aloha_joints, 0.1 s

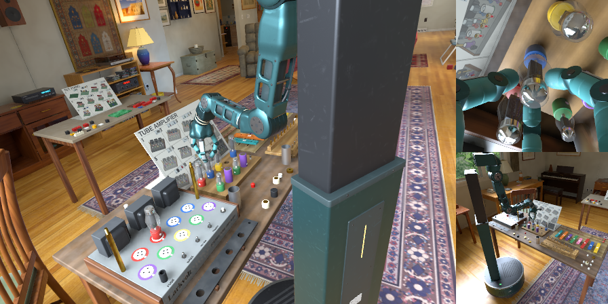R joints -11 6 95 13 -62 160, 473 96 121, 1 0 -100, -88 -48 0, 30, tips 0 -23 152, 20 11 153, -20 12 153. Torso joints 798. Base. Camera -458 447 627, 80 -39 -45, -49 -86 -12
[-0.188, 0.108, 1.650, 0.223, -1.089, 2.790, 0.20, 0.000, -0.023, 0.152, 0.020, 0.011, 0.153, -0.020, 0.012, 0.153, 0.798, 0.000, 0.000, 0.000]

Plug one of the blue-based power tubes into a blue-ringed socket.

[-0.188, 0.106, 1.647, 0.223, -1.084, 2.789, 0.07, 0.000, -0.018, 0.152, 0.016, 0.009, 0.153, -0.015, 0.009, 0.152, 0.798, 0.000, 0.000, 0.000]
